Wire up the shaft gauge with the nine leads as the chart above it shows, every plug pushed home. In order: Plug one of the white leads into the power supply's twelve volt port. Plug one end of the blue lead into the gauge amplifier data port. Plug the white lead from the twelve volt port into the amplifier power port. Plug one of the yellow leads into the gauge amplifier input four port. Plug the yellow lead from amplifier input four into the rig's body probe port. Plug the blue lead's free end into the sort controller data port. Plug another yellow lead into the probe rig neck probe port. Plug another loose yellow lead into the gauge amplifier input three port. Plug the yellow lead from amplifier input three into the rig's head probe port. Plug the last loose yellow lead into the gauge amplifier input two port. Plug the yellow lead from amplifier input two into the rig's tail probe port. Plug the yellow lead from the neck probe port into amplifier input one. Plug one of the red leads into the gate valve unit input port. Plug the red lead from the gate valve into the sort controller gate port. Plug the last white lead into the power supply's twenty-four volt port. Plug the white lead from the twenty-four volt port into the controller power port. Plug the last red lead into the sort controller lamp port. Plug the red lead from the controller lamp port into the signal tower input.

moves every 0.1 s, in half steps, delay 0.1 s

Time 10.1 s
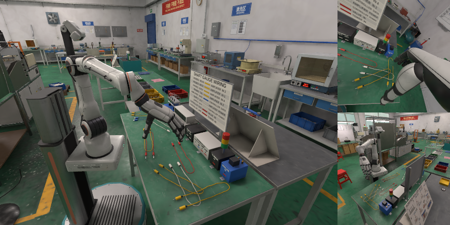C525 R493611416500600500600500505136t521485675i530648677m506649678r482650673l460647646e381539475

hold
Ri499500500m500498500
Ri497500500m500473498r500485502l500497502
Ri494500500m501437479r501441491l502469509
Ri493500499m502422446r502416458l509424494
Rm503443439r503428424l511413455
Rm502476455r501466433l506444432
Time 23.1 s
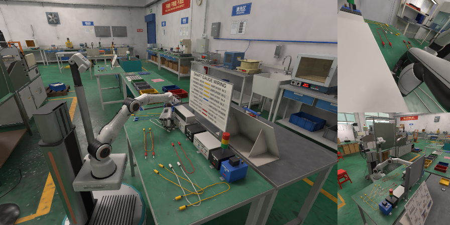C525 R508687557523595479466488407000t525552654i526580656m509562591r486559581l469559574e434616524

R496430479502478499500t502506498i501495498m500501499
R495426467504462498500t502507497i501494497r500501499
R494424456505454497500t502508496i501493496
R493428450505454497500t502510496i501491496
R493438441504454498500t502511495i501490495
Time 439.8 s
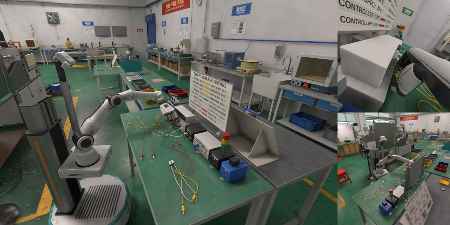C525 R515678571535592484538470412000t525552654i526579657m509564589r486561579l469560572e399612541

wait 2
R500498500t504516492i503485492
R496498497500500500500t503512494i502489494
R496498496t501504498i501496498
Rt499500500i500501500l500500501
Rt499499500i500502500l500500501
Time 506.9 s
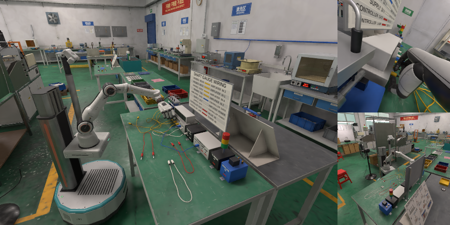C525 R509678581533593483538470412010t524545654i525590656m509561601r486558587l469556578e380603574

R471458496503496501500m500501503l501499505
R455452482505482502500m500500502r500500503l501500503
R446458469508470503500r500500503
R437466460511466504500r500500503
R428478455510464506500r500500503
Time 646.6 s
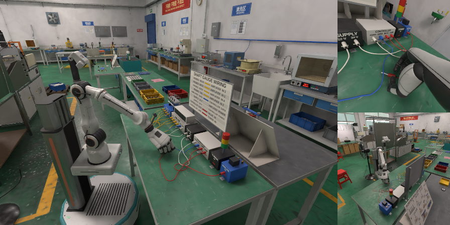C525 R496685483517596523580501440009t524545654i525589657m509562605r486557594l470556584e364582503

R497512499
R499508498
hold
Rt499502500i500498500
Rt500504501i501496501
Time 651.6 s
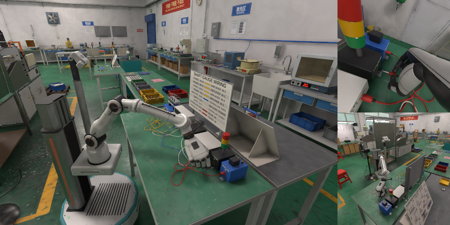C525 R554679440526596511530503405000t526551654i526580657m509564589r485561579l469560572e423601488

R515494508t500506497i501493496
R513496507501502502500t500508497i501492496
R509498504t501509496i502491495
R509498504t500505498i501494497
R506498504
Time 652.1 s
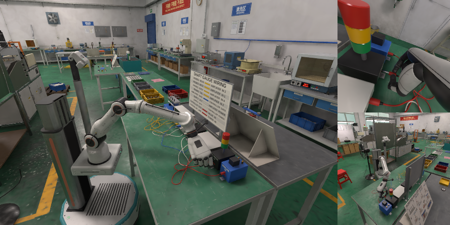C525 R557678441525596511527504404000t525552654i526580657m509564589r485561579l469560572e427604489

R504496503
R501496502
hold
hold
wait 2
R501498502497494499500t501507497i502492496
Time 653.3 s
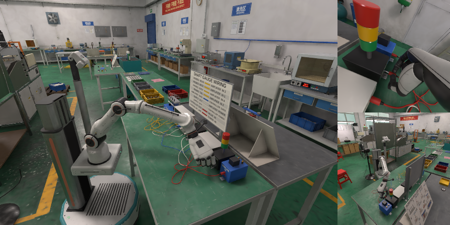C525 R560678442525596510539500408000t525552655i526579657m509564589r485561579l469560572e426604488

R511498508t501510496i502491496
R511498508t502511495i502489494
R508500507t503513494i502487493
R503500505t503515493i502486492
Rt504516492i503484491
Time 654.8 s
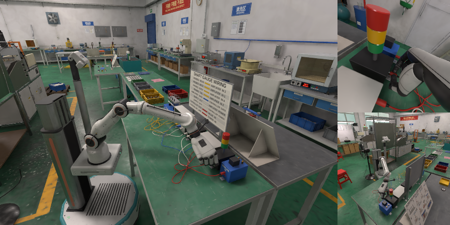C525 R564678444526596511539500408000t523553654i526579657m509564589r485561579l469560572e429606489

R511500513
R510500511
R510500511
Rt506516492
R508500512t504516492
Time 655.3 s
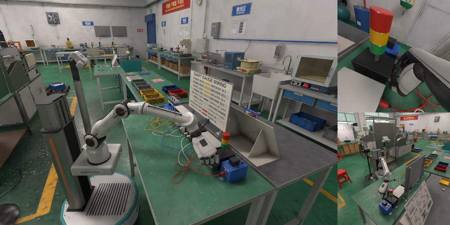C525 R565678444526596511539500408000t522553654i526579657m509564589r485561579l469560572e430608489

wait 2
R502500504t504515493
R496500500500500500500t503511495i502488494
R495500498t501504498i501496498
Rt499500500i500501500
Rt499499500
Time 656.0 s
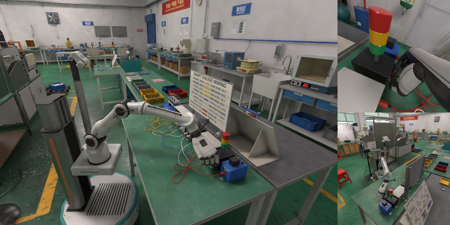C525 R565678444526596511539500408000t523552654i526580657m509564589r485561579l469560572e430607489

Rt500498500i500502500
Rt500497500i500502500
Rt500494500i499507499m500499503r500499502l500499502
Rt501491501i499509500m500499508l500500504
Rt502494501i499507500m500499508r500497508l500498505
R498496501t502499500i500502500m500500509r500498505l501497508
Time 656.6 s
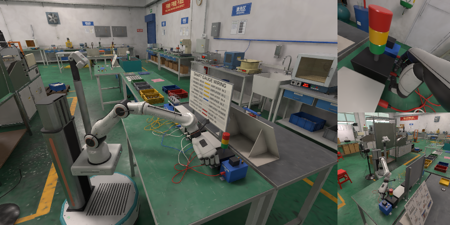C525 R565678444526596511539500408011t523544655i525589657m509563594r485560581l468559575e430607489

R496494500i500499500m499499508r500498509l501498505
R487478496m499499507r500499507l501500504
R472460489m500500503r500499506l501500502
R452444479500494500500m500500502l501500502
R435438472500486500500m500500502
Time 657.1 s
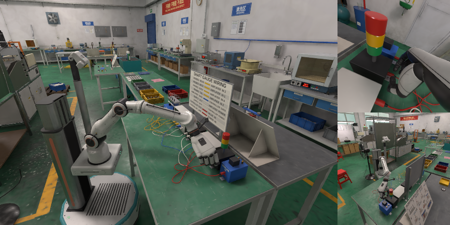C525 R561673443526596511539499408010t524545654i525589657m509562604r486557593l469557582e424602488

R428436467502480499500r500500501l500499502
R426440468502476499500
R425440466502474499500l501499501
R427442470502474499500
R436450471501478502500
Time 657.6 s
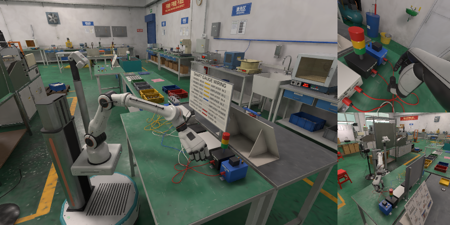C525 R543658435525596516556499417009t524545654i525589657m509562605r486557594l469556584e408592487

R448458477501482502500
R461470484501486502500
R472478489503492501500
R487490496
R495494498500500500500
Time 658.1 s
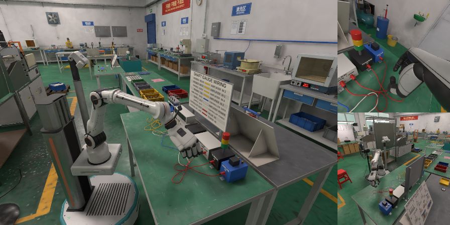C525 R530648430522595520568500427009t524545654i525589657m509562605r486557594l470556584e398588486

hold
hold
hold
hold
hold
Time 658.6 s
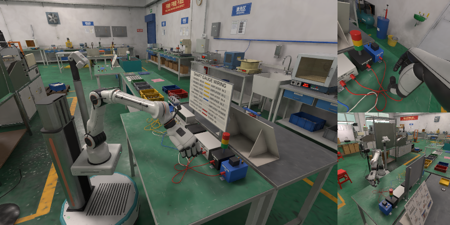C525 R530648430522596520568500427009t524545654i525589657m509562605r486557594l470556584e398588486

hold
hold
hold
hold
hold
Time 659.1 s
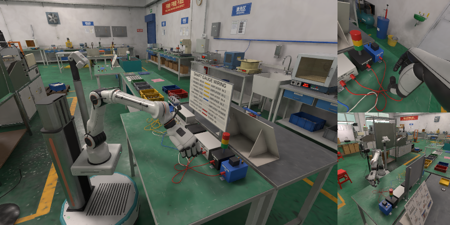C525 R530648430522596520568500427009t524545654i525589657m509562605r486557594l470556584e398588486

done
